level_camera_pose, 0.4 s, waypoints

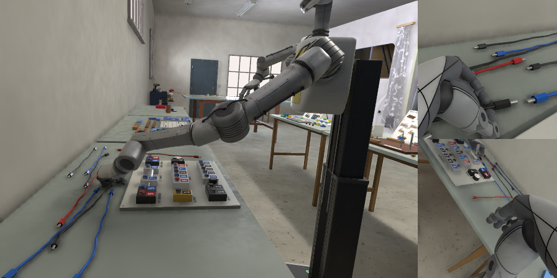R 268 98 1742, 0 100 0, -80 0 -60, 104, tips 9 -10 133, 25 112 135, 7 113 135, -11 113 131. L -344 397 1015, 3 78 62, 100 0 -4, 2, tips 18 -37 121, 19 -65 122, 7 -47 79, -11 -43 70. Base. Camera 400, 1 20 98, 100 -5 0
R567525685500600500420500440104t500500500i500500500m500500500r500500500 L414599504503578562600500496002t500500500i500500500m500500500r500500500 B500500500

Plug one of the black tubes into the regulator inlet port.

L414600504503578562600500494000t500496501i500503501
